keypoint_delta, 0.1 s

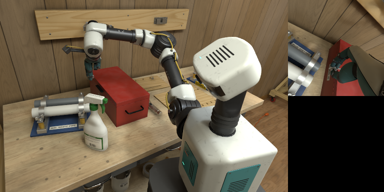R -227 439 840, 0 100 0, -31 0 95, 8, tips 14 35 124, 24 56 125, 7 60 125, -10 42 56, -22 42 51. Base. Camera 666, 4 53 85, 100 -8 0

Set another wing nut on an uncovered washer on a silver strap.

R494503506497500508503500493t501511497i499496499m500494497r500500500l501500500 B500500500
